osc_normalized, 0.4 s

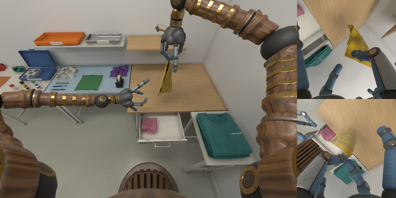R 736 -135 1269, 0 -1 -100, 11 -99 1, 0, tips 0 -10 174, 115 0 177, 1 8 173, -116 0 177. L 613 40 1041, 43 -82 -38, 88 47 -1, 44, tips 0 32 179, 146 0 158, 0 -32 179, -146 0 157. Base. Head 0 52. Camera 113 1 1659, 61 0 -79, 0 -100 0

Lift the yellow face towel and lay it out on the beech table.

[0.000, -0.002, 0.000, 0.000, 0.000, 0.000, 1.00, 0.000, 0.000, 0.000, 0.000, 0.000, 0.000, 0.000, 0.000, 0.000, 0.000, 0.000, 0.000, -0.083, -0.187, -0.003, 0.034, 0.005, 0.216, 0.55, 0.000, 0.000, 0.000, 0.000, 0.000, 0.000, 0.000, 0.000, 0.000, 0.000, 0.000, 0.000, 0.000, 0.000, 0.000, 0.000, 0.000]
